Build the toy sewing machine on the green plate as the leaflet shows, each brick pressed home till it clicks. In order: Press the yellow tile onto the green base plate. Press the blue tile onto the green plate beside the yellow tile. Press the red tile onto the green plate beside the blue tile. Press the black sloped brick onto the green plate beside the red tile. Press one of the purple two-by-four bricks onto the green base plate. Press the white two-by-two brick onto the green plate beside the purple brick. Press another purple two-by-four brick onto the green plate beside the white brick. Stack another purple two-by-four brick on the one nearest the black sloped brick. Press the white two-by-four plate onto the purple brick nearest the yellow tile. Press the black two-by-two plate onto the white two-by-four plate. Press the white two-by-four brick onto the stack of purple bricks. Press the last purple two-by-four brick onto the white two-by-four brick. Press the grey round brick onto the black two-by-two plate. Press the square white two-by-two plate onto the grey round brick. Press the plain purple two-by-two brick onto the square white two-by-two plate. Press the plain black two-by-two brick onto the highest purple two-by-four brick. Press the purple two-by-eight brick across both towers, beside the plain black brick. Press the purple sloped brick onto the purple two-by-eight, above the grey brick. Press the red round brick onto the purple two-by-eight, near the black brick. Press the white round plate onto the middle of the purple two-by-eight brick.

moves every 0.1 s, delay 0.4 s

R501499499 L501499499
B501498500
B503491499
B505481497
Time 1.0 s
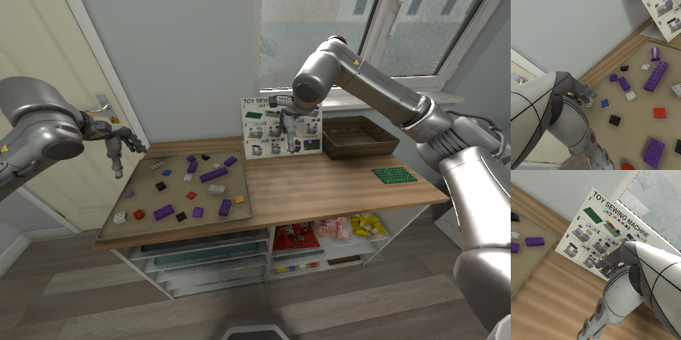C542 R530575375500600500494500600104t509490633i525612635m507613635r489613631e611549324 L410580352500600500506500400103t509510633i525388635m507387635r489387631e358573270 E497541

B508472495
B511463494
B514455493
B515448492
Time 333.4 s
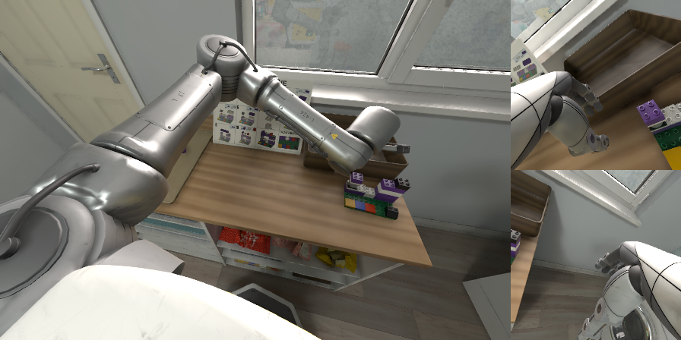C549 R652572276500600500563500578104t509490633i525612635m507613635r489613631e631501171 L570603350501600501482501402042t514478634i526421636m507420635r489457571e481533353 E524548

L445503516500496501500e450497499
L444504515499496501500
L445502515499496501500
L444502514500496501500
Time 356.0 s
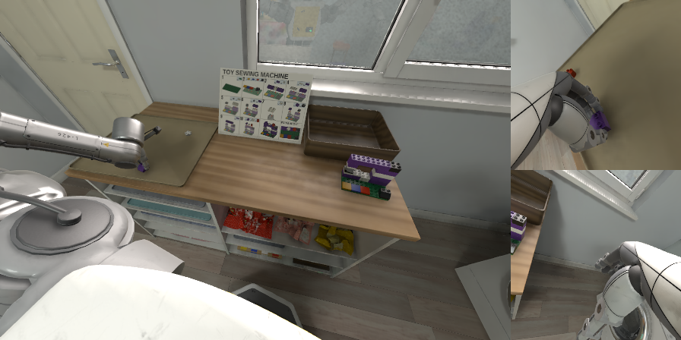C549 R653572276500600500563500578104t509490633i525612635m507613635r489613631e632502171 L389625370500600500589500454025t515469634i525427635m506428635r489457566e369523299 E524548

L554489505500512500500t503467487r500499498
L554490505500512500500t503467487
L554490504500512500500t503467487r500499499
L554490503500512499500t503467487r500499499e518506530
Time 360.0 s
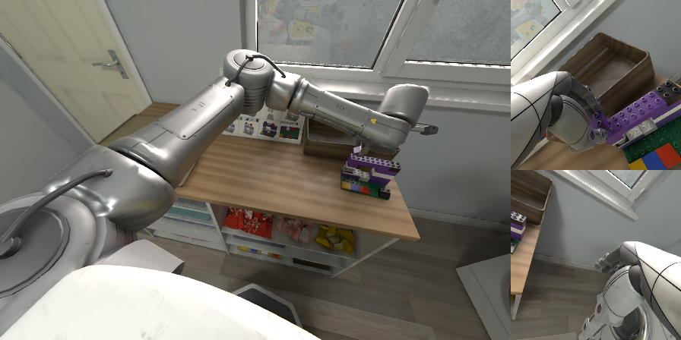C549 R652572276500600500563500578104t509490633i525612635m507613635r489613631e631501171 L596599362500600500468500405025t515469634i526427635m508428635r489454560e497538348 E524548

Lt502468487
Lt502468488
Lt502468488
Lt501468488
L498499499t501468488
Lt501468487
Lt501468487
L498498500t501468487
Lt501468488
Lt501468488
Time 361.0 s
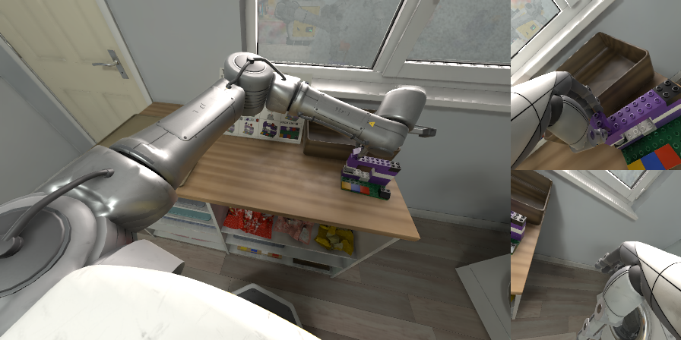C549 R652571276500600500563500578104t509490633i525612635m507613635r489613631e631501171 L596600362500600500468500405025t515469634i526427635m508428635r489454560e498539348 E524548

L498500499500501500500t501468488
L498502498t501468488e502499499
L498503498500501500500t501468488
L499503498t501468488
L499504499t501468487
L499505499t501468487
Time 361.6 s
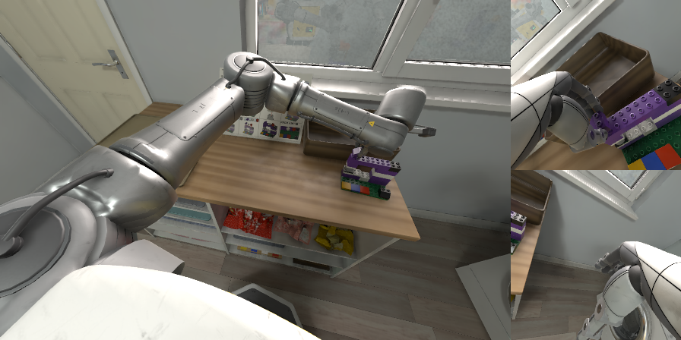C549 R652572276500600500563500578104t509490633i525612635m507613635r489613631e631501171 L596600362500600500467500405025t515469634i526427635m508428635r489454560e497539348 E524548

L499506499t501468488
L499508499t501468488
L498511499t501468488
L498513499t501468487
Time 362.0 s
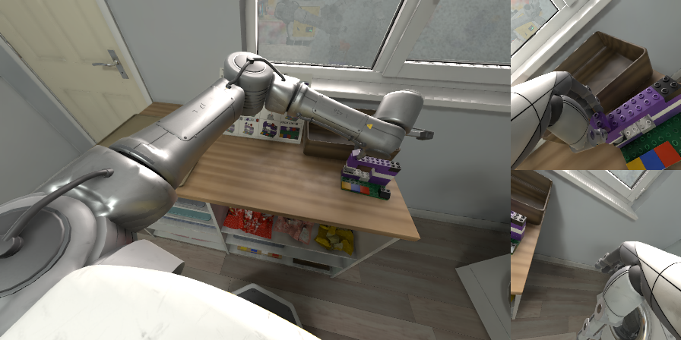C549 R652572276500600500563500578104t509490633i525612635m507613635r489613631e631501171 L596602361500600500467500406025t515469634i526427635m508428635r489454560e497539348 E524548

L498514500t501468488m498517494
L498514500t504467487
Lt504467487
L498514499t504467487
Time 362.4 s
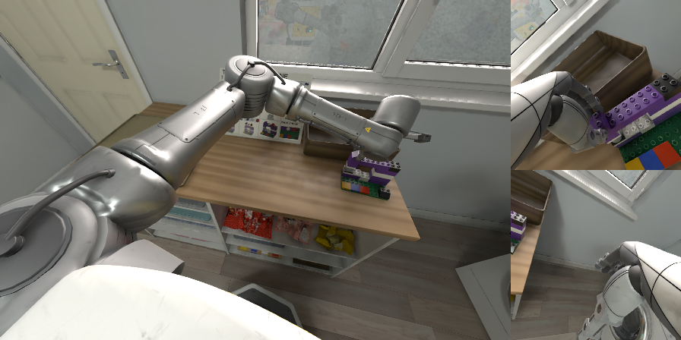C549 R652571276500600500563500578104t509490633i525612635m507613635r489613631e631501171 L596603362500600500467501406025t515469634i526428635m508428635r489454560e498541348 E524548

Lt504467487
L498510499t504467487
L498502499t504467487
L498499499t501483495i499508498m500509497
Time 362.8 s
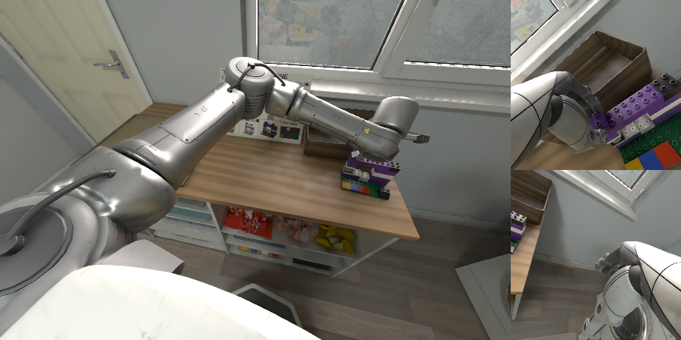C548 R653572276500600500563500578104t509490633i525612635m507613635r489613631e632502172 L596604362501600501466501406025t515470633i525428635m506428634r489454560e498541349 E524548

L498499499t500500499i500501500m500501500
L498498499t500501500i500499500m500499500
hold
L498493499t500499500i500499500m500499500
L498484499t500499500i500499500m500499500
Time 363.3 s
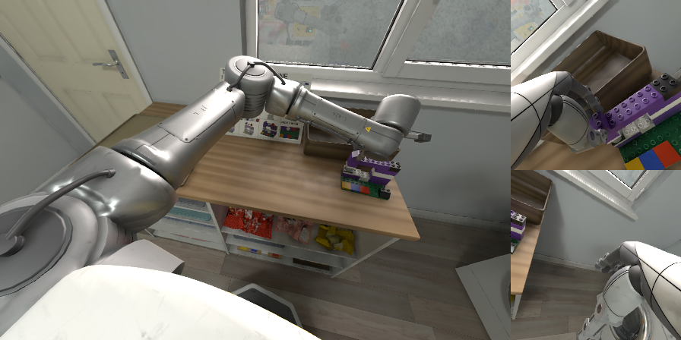C549 R652572276500600500563500578104t509490633i525612635m507613635r489613631e631502171 L596603362500600500466500406026t515470634i525428635m506428635r489454560e498541348 E524548

L490478501t499503500i500495500m500495500r500500501e493484502
L476478503500499500500t499507500i500493500m500494500r500502505
L460485506500497500500t499506500i500495500r500501506
L449495508500495500500r500501506
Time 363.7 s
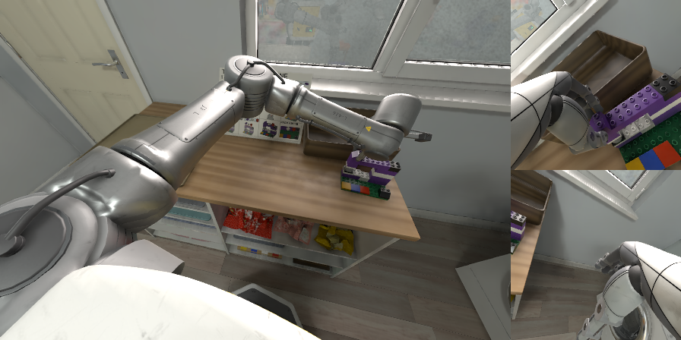C549 R652571276500600500563500578104t509490633i525612635m507613635r489613631e631501171 L596602361500600500466500406030t515473634i525426635m506427635r489454560e497540348 E524548

L444503509500495500500i500501500r500501506e454500515
L443506509499495500500m501500500r500501505e454498512
L443505508499495501500
L443505507500495501500
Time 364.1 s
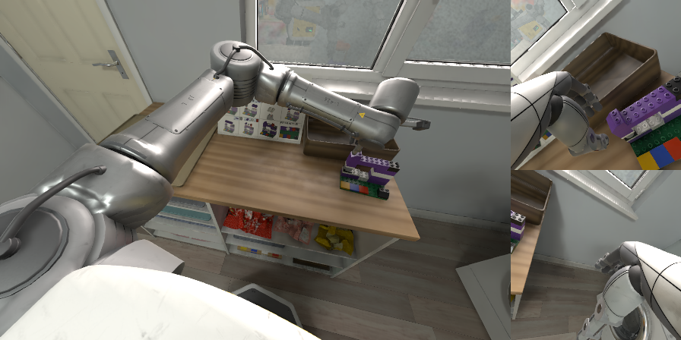C549 R652572276500600500563500578104t509490633i525612635m507613635r489613631e631501171 L587595363500600500468500405041t514478634i525420635m506421635r489455564e489534351 E524548

L442504507500495501500
L442505507499495501500e451500502
L442504508499494501500e451498499
L442504507499494501500e451498496
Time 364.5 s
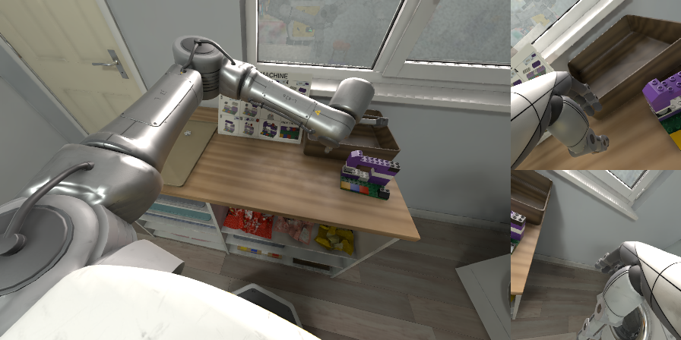C549 R652572276500600500563500578104t509490633i525612635m507613635r489613631e631501171 L564596366501600500475500403042t514479634i525421635m507420635r489456571e469533356 E524548

L442504507500495501500e450499493
L442503507500495501500e449499490
L442503506500495500500e449498486
L443502506499495500500
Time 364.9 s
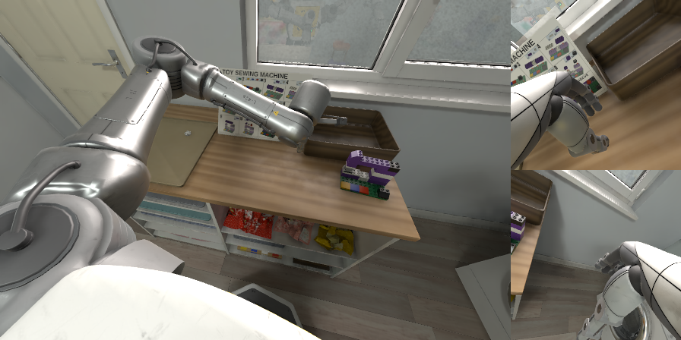C549 R652572276500600500563500578104t509490633i525612635m507613635r489613631e631501171 L541598369501600500482500402042t514479634i525421635m507420635r489456571e448534357 E524548

L443502506499495501500
L443502506500495501500
L443503505500495501500
L443502506500494500500e455493471
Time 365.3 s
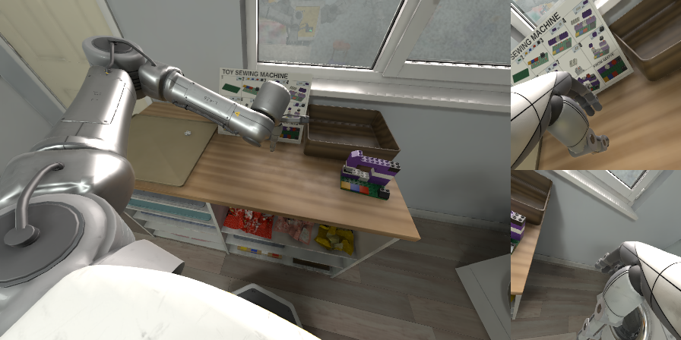C549 R652571276500600500563500578104t509490633i525612635m507613635r489613631e631501171 L517599372501600500490501401042t514479634i525421635m507420635r489456571e425533353 E524548

L443502505500494500500
L443502505500495501500
L443502504500495501500
L443501504500495500500
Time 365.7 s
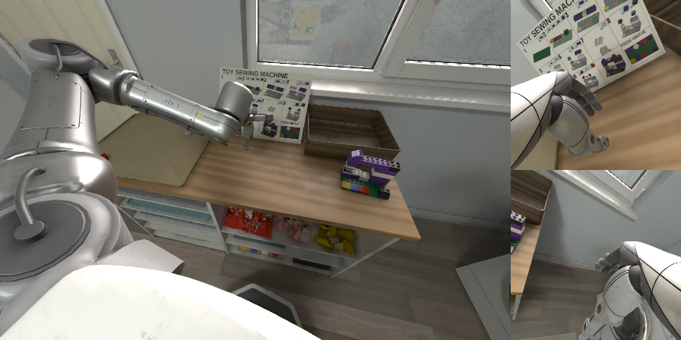C549 R653571276500600500563500578104t509490633i525612635m507613635r489613631e631501171 L494600375500600500497500400042t514479634i525421635m507420635r489456571e404532343 E524548

L443502504500495500500
L443502503500495500500
L444502503500495500500
L443502503500495500500
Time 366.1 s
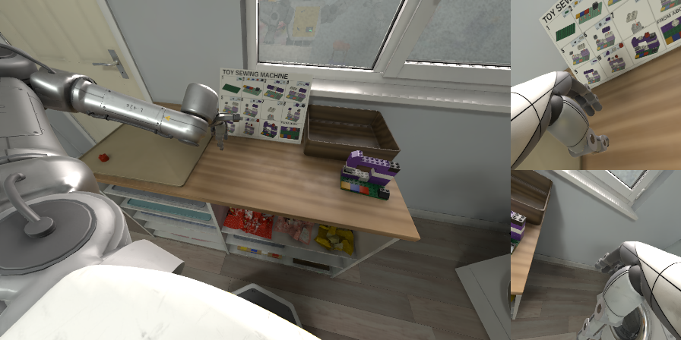C549 R653572276500600500563500578104t509490633i525612635m507613635r489613631e632501171 L470602378500600500505500400042t514479634i525421635m507420635r489456571e387529328 E524548

L443502502500495500500
L443502501500494501500
L444502501500494501500
L444502501500495500500
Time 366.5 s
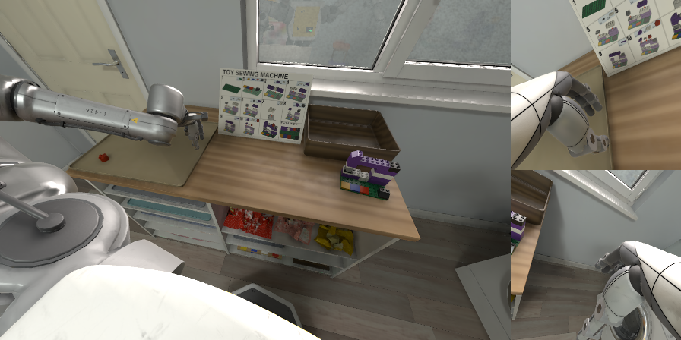C549 R653572276500600500563500578104t509490633i525612635m507613635r489613631e632502171 L446603379500600500512500401042t514479634i525421635m507420635r489456571e375525311 E524548

L443502500500495500500e492494471
L443502500500495500500
L444501500500495500500
L443502499500495501500
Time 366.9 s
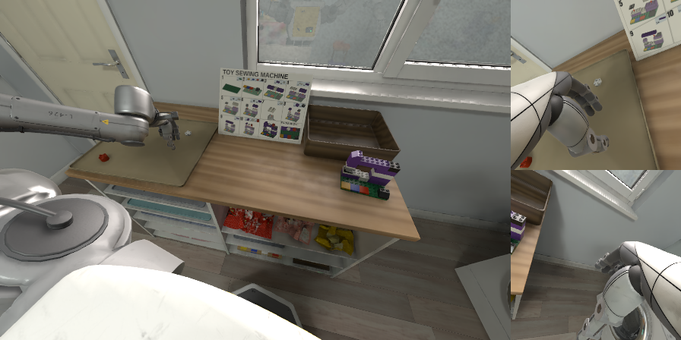C549 R653572276500600500563500578104t509490633i525612635m507613635r489613631e632502172 L423604381500600500519500402042t514479634i525421635m507420635r489456571e369520296 E524548

L444502499500495501500
L444502499500495500500
L444501499501494500500
L444501498501494501500
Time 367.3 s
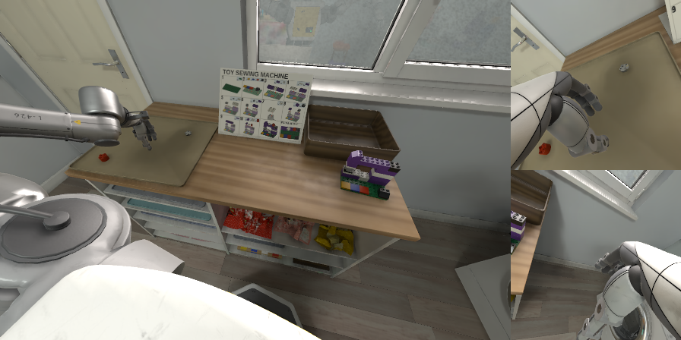C549 R653571276500600500563500578104t509490633i525612635m507613635r489613631e632502172 L399605381501600499526499404042t514479634i525421635m507420635r489456571e366517285 E524548

L444502498500495501500
L444502499500496501500e499502500
L448502499
L454502499
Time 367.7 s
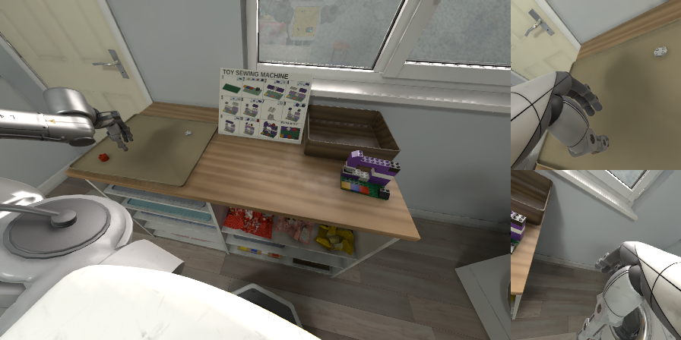C549 R653571276500600500563500578104t509490633i525612635m507613635r489613631e632502172 L375606381501600499534499406042t514479634i525421635m507420635r489456571e366514280 E524548

L462503499500499500500
L469504499
L478504499
L487505499
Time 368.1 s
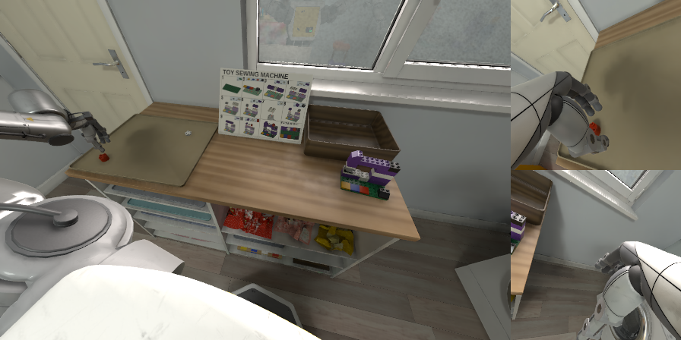C549 R653572276500600500563500578104t509490633i525612635m507613635r489613631e633502172 L352608381500600499539499408042t514479634i525421635m507420635r489456571e366514280 E524548

L494504499
hold
hold
L500499499
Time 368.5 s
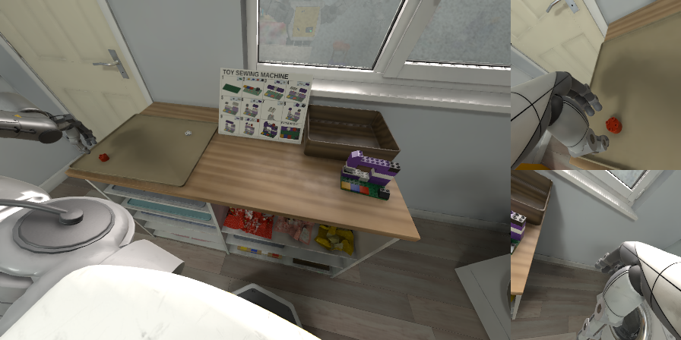C549 R653572276500600500563500578104t509490633i525612635m507613635r489613631e633502172 L338610381501600499539499408042t514479634i525421635m507420635r489456571e367515283 E524548

hold
L501502501
L502507503
L504514506501501501500
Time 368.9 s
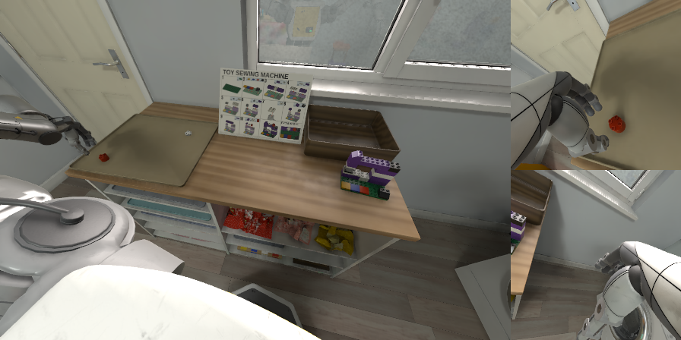C549 R653572276500600500563500578104t509490633i525612635m507613635r489613631e633502172 L337611381500600499539499408042t514479634i525421635m507420635r489456571e367515284 E524548

L505521509
L503524509
L502524506501500500500
L501519502t500497500i500502500m500503500
